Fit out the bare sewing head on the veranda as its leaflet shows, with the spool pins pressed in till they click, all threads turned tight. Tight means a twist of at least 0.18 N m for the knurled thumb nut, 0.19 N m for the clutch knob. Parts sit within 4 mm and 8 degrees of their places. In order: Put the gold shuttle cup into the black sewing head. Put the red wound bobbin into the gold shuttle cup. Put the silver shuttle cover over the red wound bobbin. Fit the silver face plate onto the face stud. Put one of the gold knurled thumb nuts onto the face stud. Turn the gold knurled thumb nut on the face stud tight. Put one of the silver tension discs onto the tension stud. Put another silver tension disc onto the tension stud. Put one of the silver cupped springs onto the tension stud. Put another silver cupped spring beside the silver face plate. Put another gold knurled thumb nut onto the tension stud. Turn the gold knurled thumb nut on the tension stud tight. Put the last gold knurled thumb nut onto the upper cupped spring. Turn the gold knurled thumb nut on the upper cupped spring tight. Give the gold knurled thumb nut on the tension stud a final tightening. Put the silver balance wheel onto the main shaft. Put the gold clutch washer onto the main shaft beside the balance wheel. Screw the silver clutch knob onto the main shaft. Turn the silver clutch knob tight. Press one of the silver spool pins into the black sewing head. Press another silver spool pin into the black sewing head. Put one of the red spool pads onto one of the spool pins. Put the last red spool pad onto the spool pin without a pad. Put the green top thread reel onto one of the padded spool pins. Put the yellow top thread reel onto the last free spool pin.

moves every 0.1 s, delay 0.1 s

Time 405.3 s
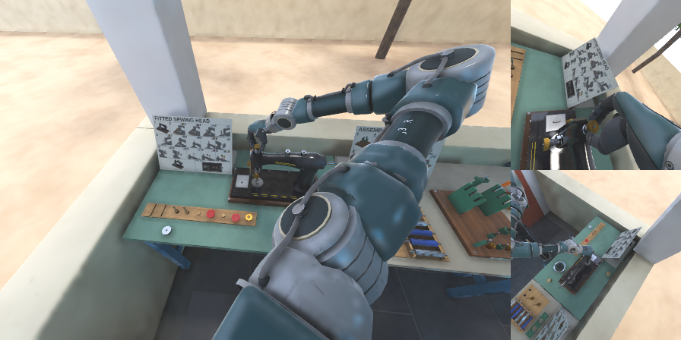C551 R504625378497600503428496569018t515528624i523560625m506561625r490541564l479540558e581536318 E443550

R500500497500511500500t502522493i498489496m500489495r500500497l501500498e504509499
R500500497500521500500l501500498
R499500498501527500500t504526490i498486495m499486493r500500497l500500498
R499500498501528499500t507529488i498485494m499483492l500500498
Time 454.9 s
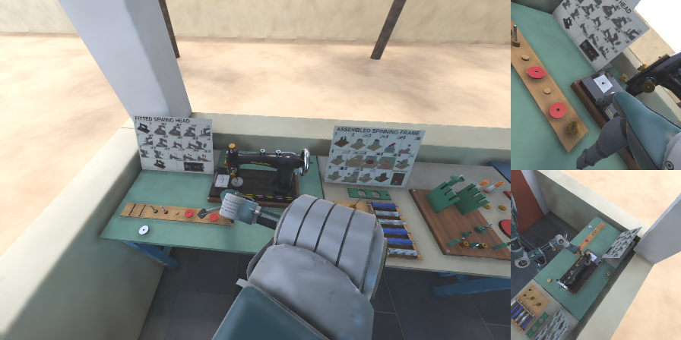C551 R473678335501600499469501595096t515488623i523605624m507606625r490540569l478539561e559628283 E443550

R491512495500502500500t500511501i500489501m500488500
R490512496500505500500t500512500i500488500m500488500
R492507498500507500500t500511500i500489500m500488500
R496499500500512500500t500512500i500489500m500488500
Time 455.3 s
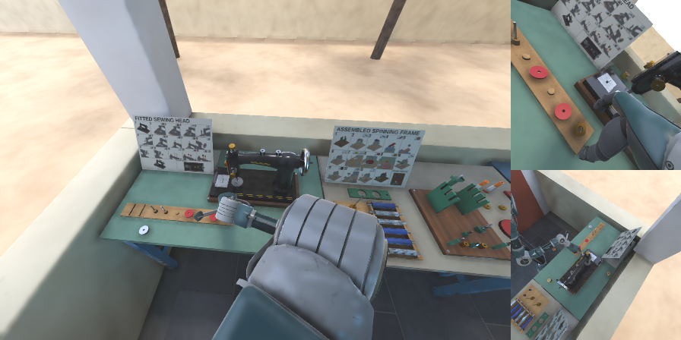C551 R470682334501600499474501596076t515501624i523592625m507593625r490540567l479539560e555630281 E443550

R499492500500516500500t500514500i500489500m500488500e484508493
R499490498500518500500t500511500i500490500m500490500
R498491496500517500500t500508500i500497500m500496500r500500499l500500499
R498498496500513500500t500499500i500499500m500498500l500500499
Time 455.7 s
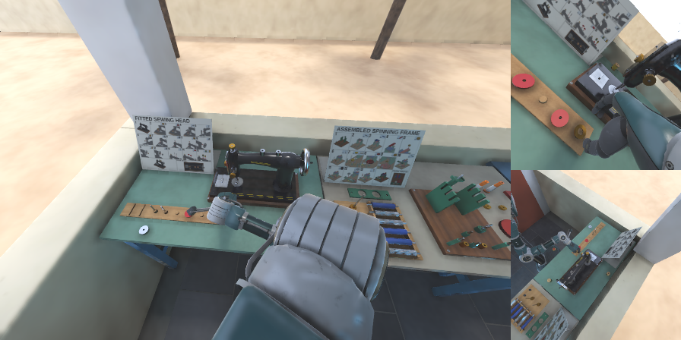C551 R469680334500600499496501600048t515516624i523579626m506579626r490540567l479539560e548634277 E443550

R498507496501509500500t500499500i500498500m500498500l501500500
R500514497501505499500t500512498i500491499m500492498r500500498l500500499
R500516498t500502500i500498500m500499500r501500500l500500501
R500511499500501500500m500501500r500500501
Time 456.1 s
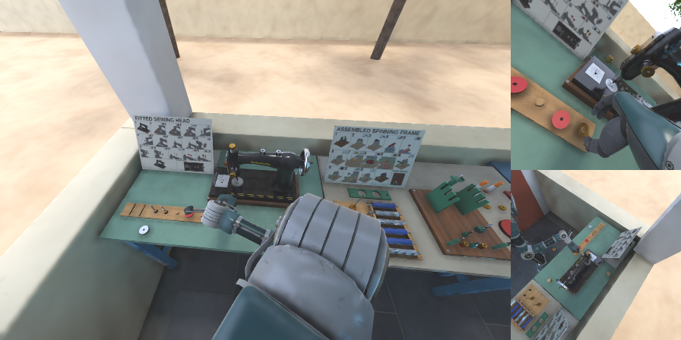C551 R469683333501600499507501600037t515521624i523574625m506574625r490540565l479539559e543636274 E443550

Rr500500501
hold
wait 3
R502499499
hold
